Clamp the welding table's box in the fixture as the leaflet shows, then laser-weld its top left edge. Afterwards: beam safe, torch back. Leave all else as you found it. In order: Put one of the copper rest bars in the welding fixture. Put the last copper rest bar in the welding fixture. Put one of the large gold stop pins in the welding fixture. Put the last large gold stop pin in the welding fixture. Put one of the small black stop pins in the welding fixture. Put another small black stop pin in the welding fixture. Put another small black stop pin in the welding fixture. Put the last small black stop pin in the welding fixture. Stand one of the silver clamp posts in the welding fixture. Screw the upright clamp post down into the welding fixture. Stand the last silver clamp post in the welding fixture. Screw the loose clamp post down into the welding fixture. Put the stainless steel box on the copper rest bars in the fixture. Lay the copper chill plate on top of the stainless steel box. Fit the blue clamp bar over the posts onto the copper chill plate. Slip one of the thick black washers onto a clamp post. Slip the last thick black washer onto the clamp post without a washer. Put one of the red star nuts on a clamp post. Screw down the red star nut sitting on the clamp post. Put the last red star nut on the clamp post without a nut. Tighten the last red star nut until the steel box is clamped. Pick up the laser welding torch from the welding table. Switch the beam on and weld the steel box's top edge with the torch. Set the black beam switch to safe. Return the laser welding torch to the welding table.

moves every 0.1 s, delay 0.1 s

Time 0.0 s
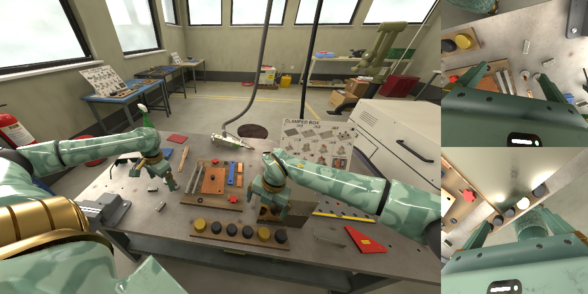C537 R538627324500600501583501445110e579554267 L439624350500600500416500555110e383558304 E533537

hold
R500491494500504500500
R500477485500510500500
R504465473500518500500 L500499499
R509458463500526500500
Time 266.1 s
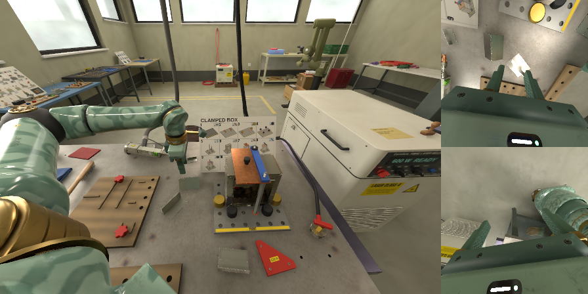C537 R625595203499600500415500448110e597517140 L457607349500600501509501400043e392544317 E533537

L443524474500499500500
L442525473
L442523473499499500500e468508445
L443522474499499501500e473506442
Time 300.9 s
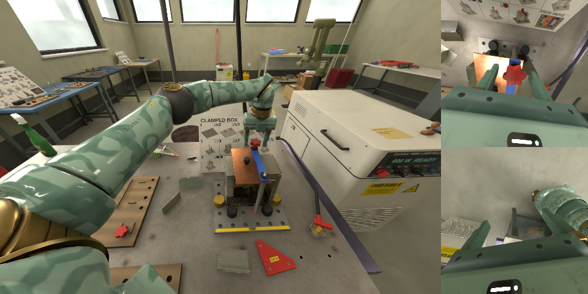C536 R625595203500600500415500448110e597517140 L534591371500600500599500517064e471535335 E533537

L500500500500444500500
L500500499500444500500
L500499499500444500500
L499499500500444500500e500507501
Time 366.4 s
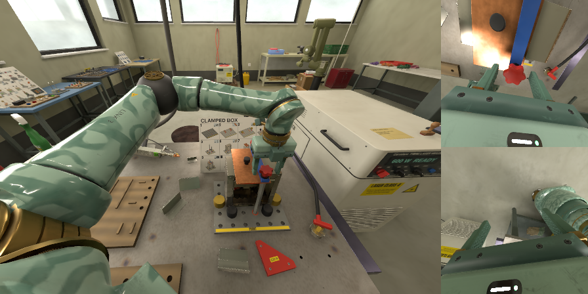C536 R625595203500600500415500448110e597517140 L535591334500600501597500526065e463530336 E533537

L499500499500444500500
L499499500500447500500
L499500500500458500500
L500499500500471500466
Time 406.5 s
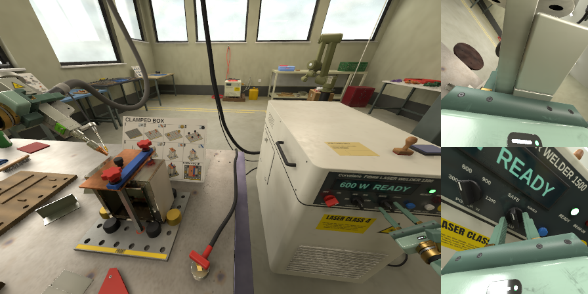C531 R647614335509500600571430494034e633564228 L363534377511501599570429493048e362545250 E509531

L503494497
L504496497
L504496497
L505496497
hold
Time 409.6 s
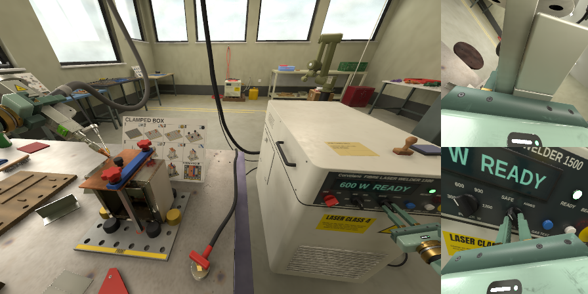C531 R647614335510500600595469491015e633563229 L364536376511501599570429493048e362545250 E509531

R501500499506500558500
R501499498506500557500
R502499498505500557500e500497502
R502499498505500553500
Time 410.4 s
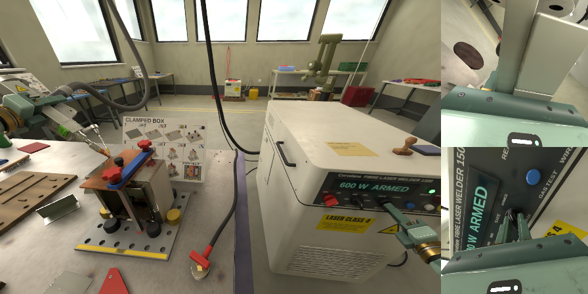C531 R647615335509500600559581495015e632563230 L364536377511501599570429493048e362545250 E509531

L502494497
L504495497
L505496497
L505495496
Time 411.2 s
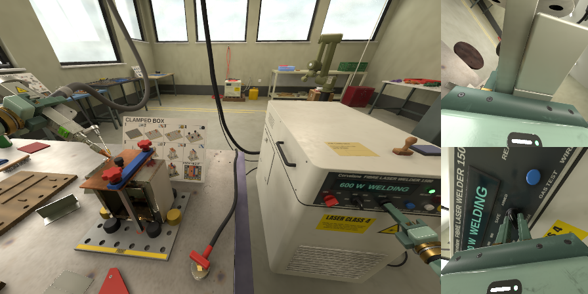C531 R647615335509500600559580495015e633563230 L364537376510500599570429493048e361545249 E509531

L505495493
L505495494
L505495494
L506495494
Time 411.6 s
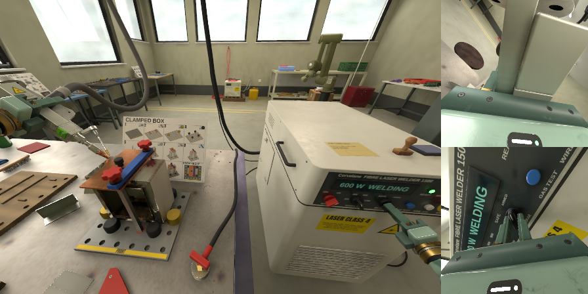C531 R647615335509500600559580495015e633563230 L364537374510500599570429493048e361545247 E509531

L506495494
L506495494
L506495494
L506495494
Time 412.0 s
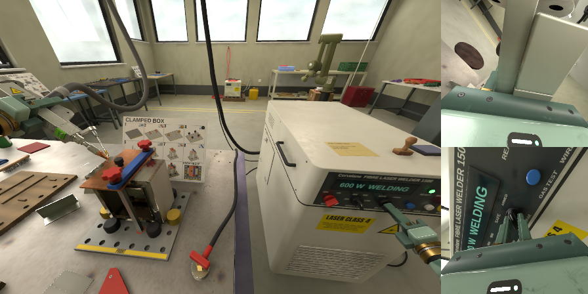C531 R647615335509500600559580495015e633563230 L364537373510500600570429493048e361545246 E509531

L505495494
L505495494
L506495494
L506496494
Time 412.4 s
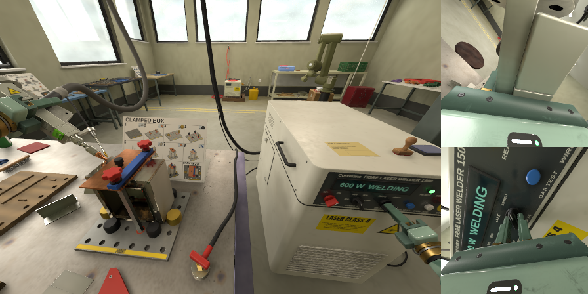C531 R647615335509500600559580495015e633563230 L364537372510501599570429493048e361545245 E509531

L505496494
L506496493
L506495493
L506495494
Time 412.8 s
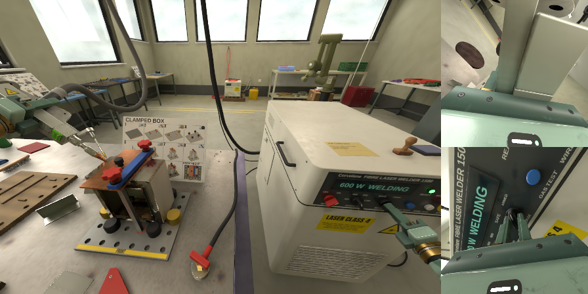C531 R647615335509500600559580495015e633563230 L363537370510500600570429493048e361544243 E509531

L506495495
L506495494
L506495494
L506495494
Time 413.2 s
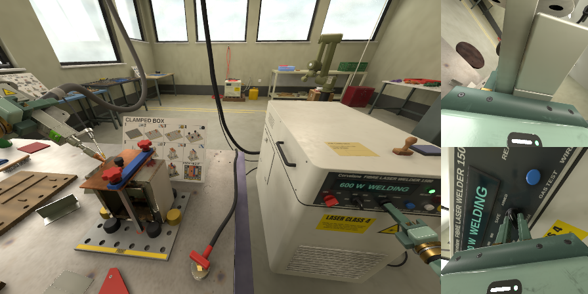C531 R647615335509500600559580495015e633563230 L363537369510500600570429493048e361544242 E509531

L505495494
L505495494
L506495494
L505495494
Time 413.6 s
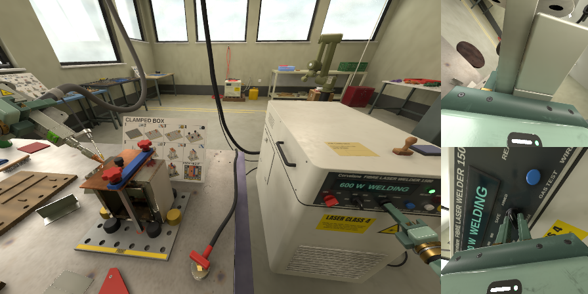C531 R647615335509500600559580495015e633563230 L363537368510501599570429493048e360544241 E509531

L505494492501501501500
L505494491501501501500
L504496491501500500500
L504496491501500500500
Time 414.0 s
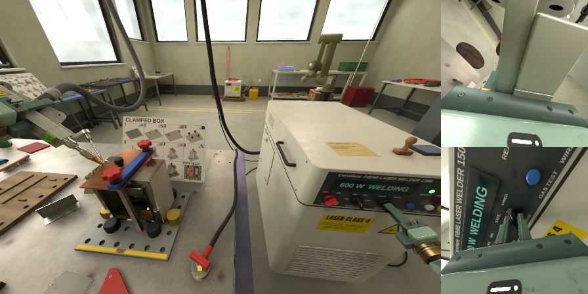C531 R647615335509500600559580495015e633563230 L363536366510499600570429493048e360544238 E509531

L506494492501501501500
L506495491501501501500
L505495492
L504496492501501500500
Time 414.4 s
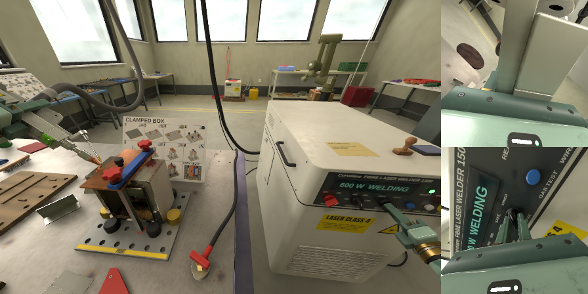C531 R647615335509500600559580495015e632563230 L362536363508497600569428492048e360543236 E509531

L506494491502501501500
L505495492
L506495492501501501500
L505496493501501500500
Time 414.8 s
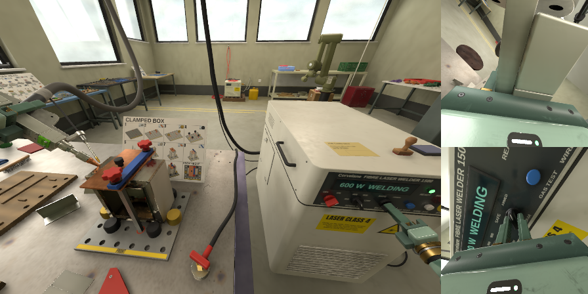C531 R647615335509499600559580495015e633563230 L362536361508495600569428491048e360544233 E509531

L505496492501501500500
L506495492501501501500
L506495493
L504496492501501500500
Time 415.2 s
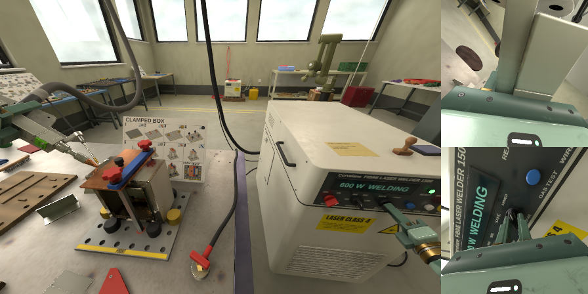C531 R647615335509499600559580495015e633563230 L361536358507493600569428490048e360544231 E509531

L505496493
L504496491501500500500
R502500499 L505495491501500501500
L506495492501501501500
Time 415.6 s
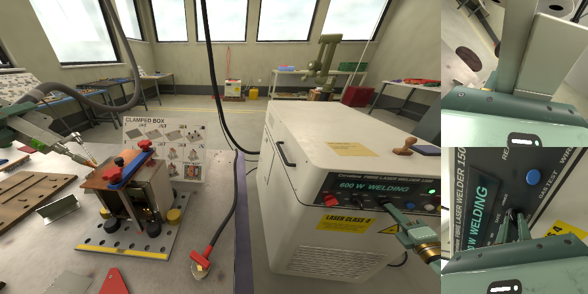C531 R647615335509500600559580495015e633563230 L360536356505491599568427490048e360544228 E509531

L506495493501501501500
L504496494501501500500
L504496492501501500500
L506495492501501501500
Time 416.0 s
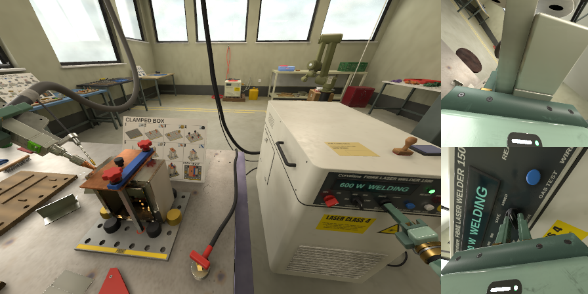C531 R647615335509499600559580495015e633563230 L360536353505489599568427489048e360546226 E509531

L506495493501501501500
L506495493501501501500
L506495492501501501500
L506495493
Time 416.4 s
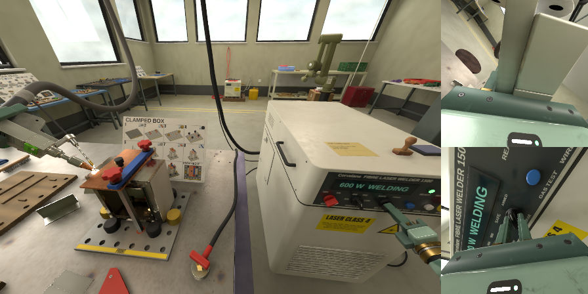C531 R647615335509499600559580495015e633563230 L359536351503487599567427488048e361546223 E509531

L506495492501501501500
L506495493
L505497492501501500500
L506496494
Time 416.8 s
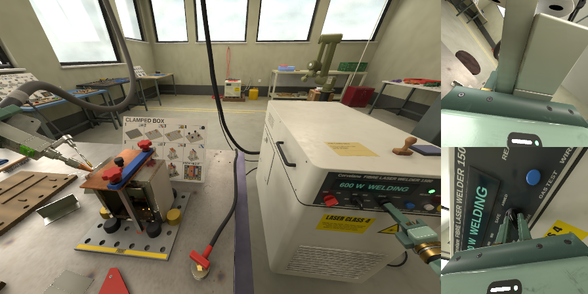C531 R647615335509499600559580495015e633563230 L359536348502485599567427488048e361547221 E509531

L506495492501501501500
L508494493
L506495492501502501500
L506496494
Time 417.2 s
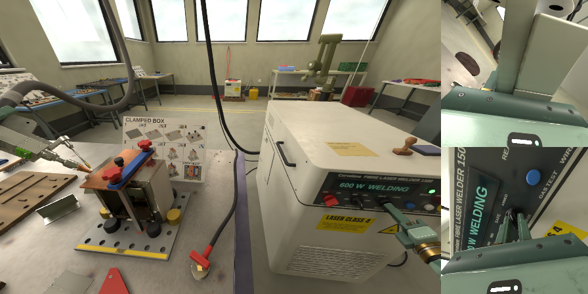C531 R647615335509499600559580495015e632563230 L358536346501483599567427487048e361549219 E509531

L505497493501501500500
L506495494
L506495493501501501500
L507495494
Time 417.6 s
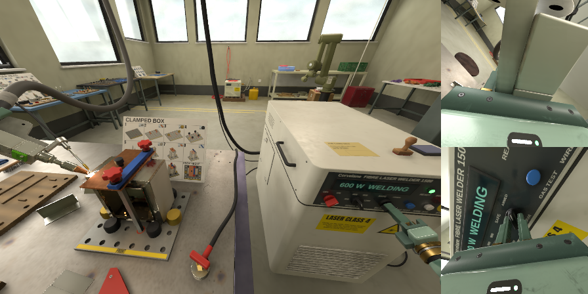C531 R647615335509499600559580495015e633563230 L358536343500481598566426486048e362550217 E509531

L506495492501501501500
L507494494
L507495495
L507495497
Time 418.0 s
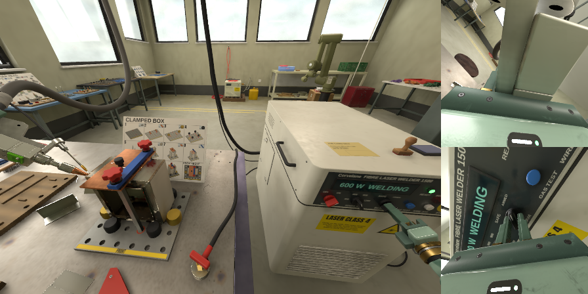C531 R647615335509499600559580495015e633563230 L357536341500480598566427485048e362551215 E509531

L507496497
L507495497
hold
L508495498
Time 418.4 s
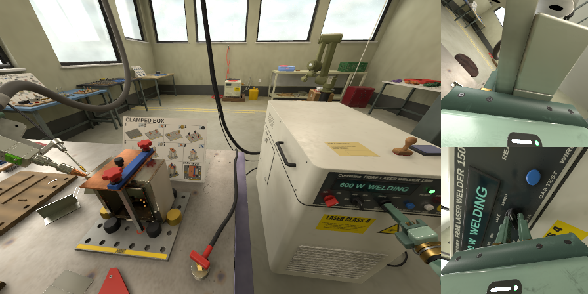C531 R647615335509499600559580495015e633563230 L357536340500480598566426485048e363552214 E509531

L507495498
L506495497
hold
L505493498
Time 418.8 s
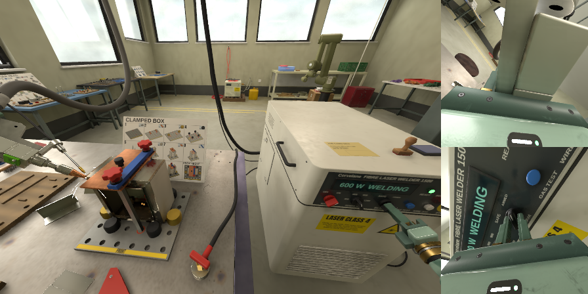C531 R647615335509499600559580495015e633563230 L358536339500480598566427485048e363553213 E509531

L503492499
L502492499
L501492499
L501492499
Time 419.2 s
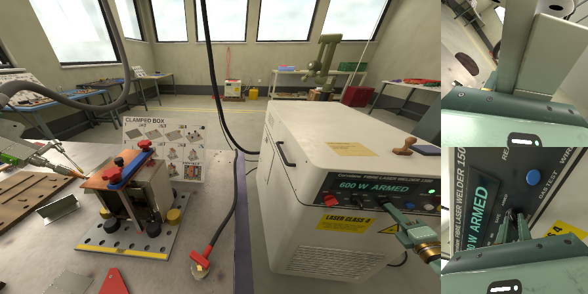C531 R647614335509499600559580495015e632563230 L357536339501481598567427485048e363555214 E509531

hold
L502493499
L501492499
hold
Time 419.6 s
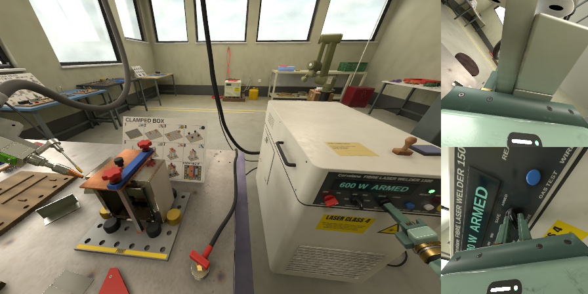C531 R647615335509499600559580495015e632563230 L357535339501481598567427485048e363556214 E509531

hold
R501500499498500480500 Le499493500
R501500499496500459500 Le499493500
R501500499495500449500 Le499493500
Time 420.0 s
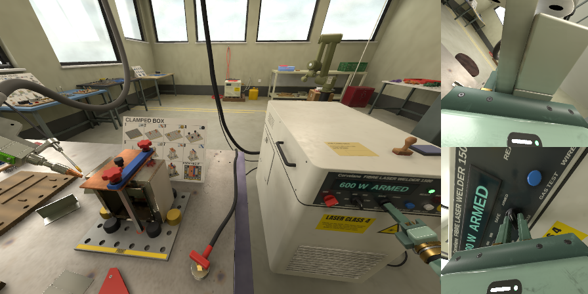C531 R647615335509500600574567493015e632563230 L357535340501481598567427485048e363557214 E509531

R501500498495500449500 Le499493500
R502502498495500449500 Le499493500
R502501498495500449500 Le499493500
R501500498495500449500 Le499493500
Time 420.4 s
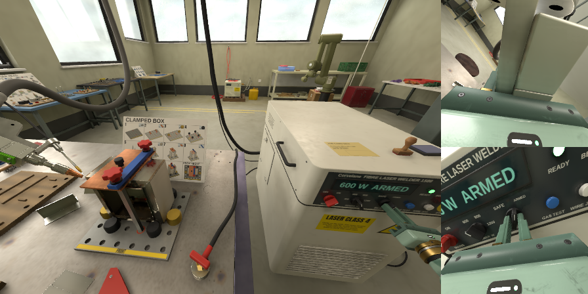C531 R647615335509500600600498491015e633564229 L357535340501481598567427485048e363557214 E509531

R501500499495499449500 Le499493500
R501500499496499449500 Le499493500
R501500499496500452500 Le499493500
R501500498497500470500 Le499495500
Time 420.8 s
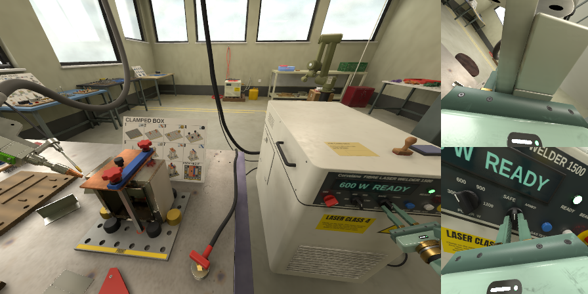C531 R647615335509500600572431493015e632564229 L357535340501481598567427485048e363557214 E509531

R501500498499500489500 Le499495500
Le499495500
Le499495500
Le499495500
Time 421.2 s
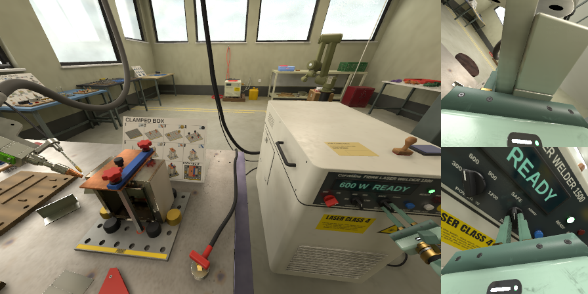C531 R647615335509500600558419495015e632564229 L357535340501481598567427485048e363557214 E509531

Le499495500
R501500500 Le499495500
Le499495500
Le499495500
R500500499 Le499495500
Le499495500
Le499495500
Le499495500
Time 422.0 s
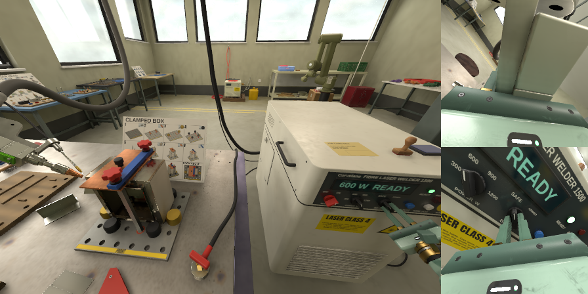C531 R647615335509500600558419494015e632564229 L357535340501481598567427485048e363557214 E509531

Le499495500
L503493504499501501500
L505493515496503502500
L507493526493505503500
L507493528492505503500
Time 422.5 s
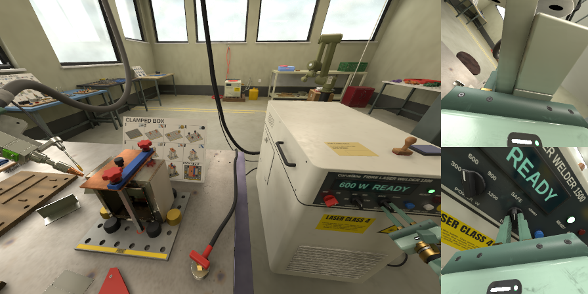C531 R647615336509500600558419494015e632564229 L358535346505488599568427488048e361557221 E509531

L507491528492505503500
L506491525493504503500
L508493520494503503500
L507499511497502501500
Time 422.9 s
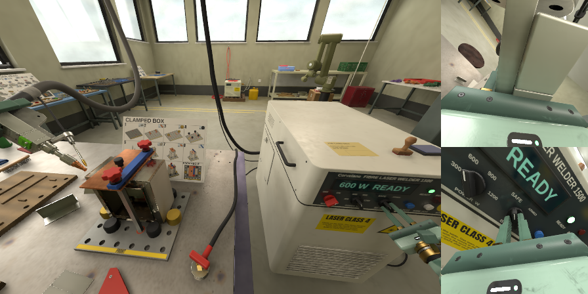C531 R647615335510500600558419494015e632564229 L360534357511500599570429493048e360552233 E509531

L508498504499501501500
hold
L504494498
hold
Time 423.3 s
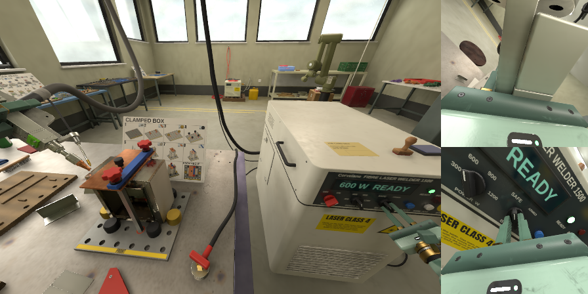C531 R647615335510500600558419494015e632564229 L361535359511502599571429493048e360551234 E509531

L502494498
L502494498501501500500
hold
hold
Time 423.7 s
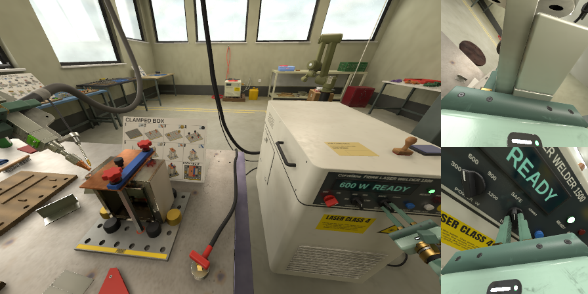C531 R647615335510500600558419494015e632564229 L361535359512502599570429493048e360551234 E509531

L503494498
hold
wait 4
L503495497
L504495497
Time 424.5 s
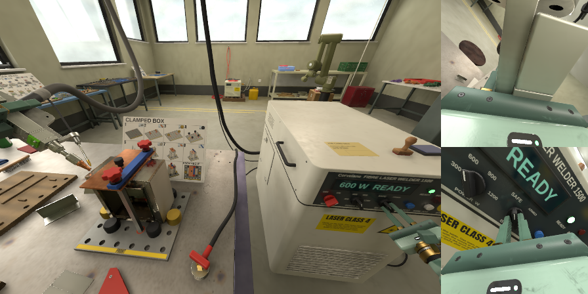C531 R647615335510500600558419494015e632564229 L361535359512502599570429493048e360551234 E509531

L504495497
L503495498
L503496498
hold
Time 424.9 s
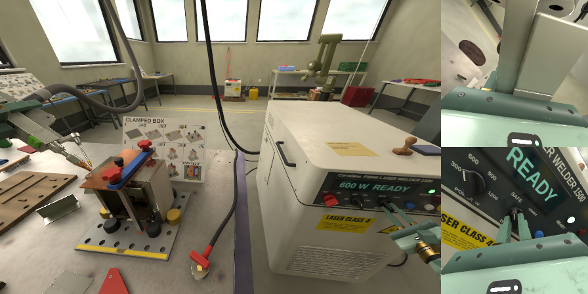C531 R647615335510500600558419494015e632564229 L362536359512502599570429493048e360551234 E509531

hold
hold
L503495497
hold
hold
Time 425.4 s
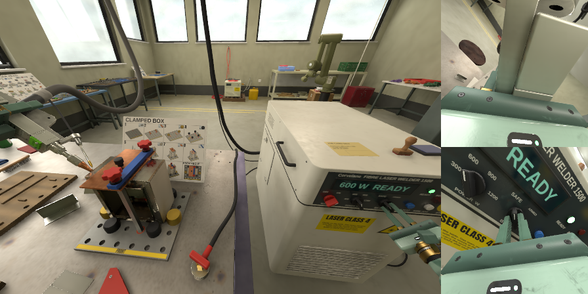C531 R647615335510500600558419494015e632564229 L363536359512502599570429493048e360551233 E509531

L503494498
hold
L503495498
L503495498
hold
hold
L503494498
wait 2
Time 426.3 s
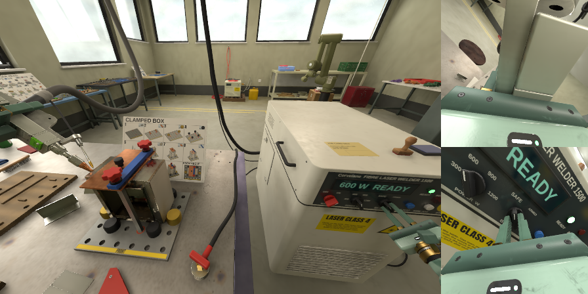C531 R647615335510500600558419494015e632564229 L363536359512502599570429493048e360551233 E509531

L500492498
L497489498
hold
hold
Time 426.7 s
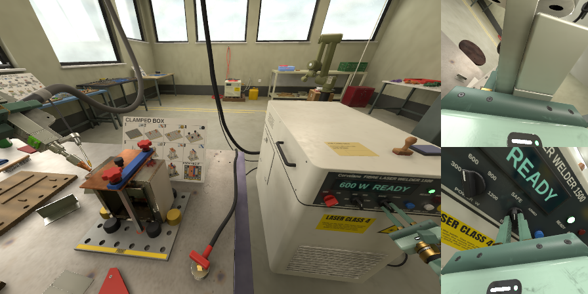C531 R647615335510500600558419494015e632564229 L362535359512502599570429493048e360551234 E509531

L502494498
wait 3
L502494498
hold
hold
L502495498
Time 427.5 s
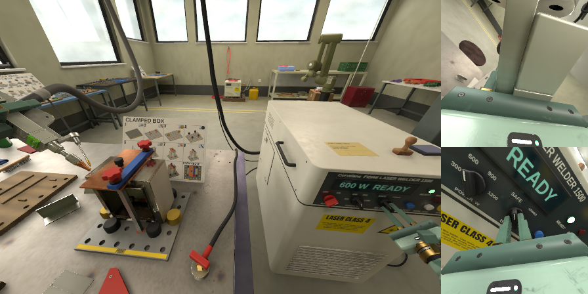C531 R647615335510500600558419494015e632564229 L361535359512502599570429493048e360551234 E509531

L503495498
L503495498
L504495498
L504496498
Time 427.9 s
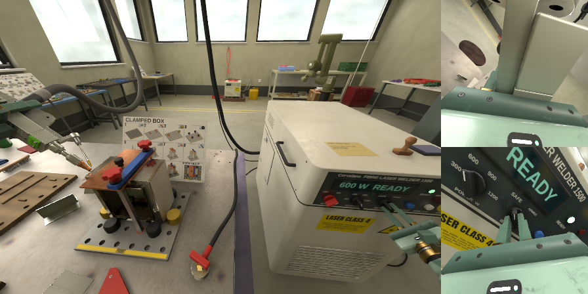C531 R647615335510500600558419494015e632564229 L362536359512502599570429493048e360551234 E509531

hold
L503495497
hold
L503495498
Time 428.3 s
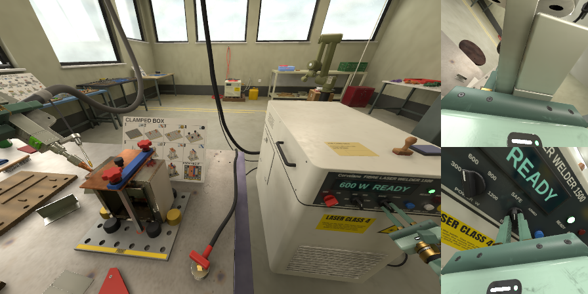C531 R647615335510500600558419494015e632564229 L362536359512502599570429493048e360551233 E509531

L503495498
L504495498
hold
hold
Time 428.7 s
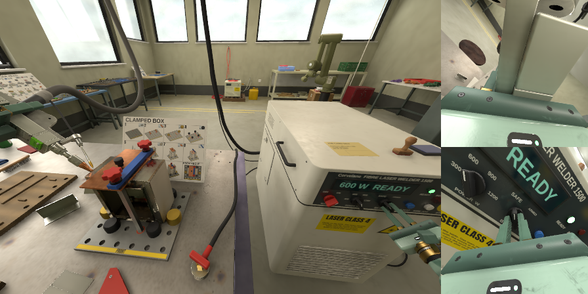C531 R647615335510500600558419494015e632564229 L363537359512502599570429493048e360551233 E509531

L503495498
hold
L504495498
hold
L504496498
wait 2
L502493497
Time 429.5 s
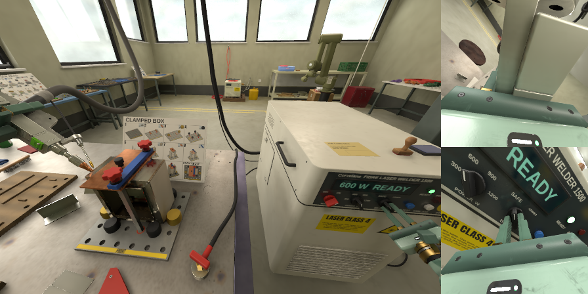C531 R647615335510500600558419494015e632564229 L363537359512502599570429493048e360551233 E509531

L501491497
L500491497
L501492498
hold
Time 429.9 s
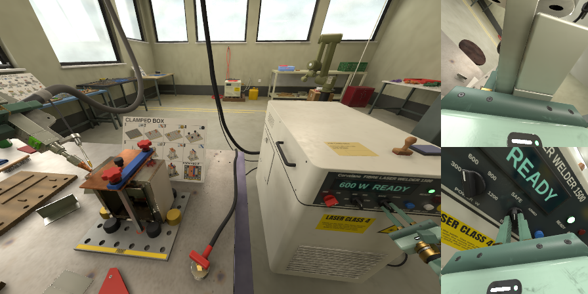C531 R647615336510500600558419494015e632564229 L362536359512502599570429493048e360551233 E509531

hold
R501500499500500503500
R501500499502500521500 L502494498
R501500499504500540500
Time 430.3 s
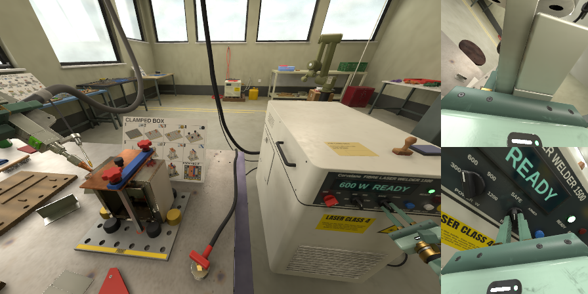C531 R647615336509500600568427494015e632564229 L362536359512502599570429493048e360551233 E509531

R501499499505500549500 L502494498
R501500498505500551500e500497502
R501501498504500552500
R501501498504500551500 L502494498
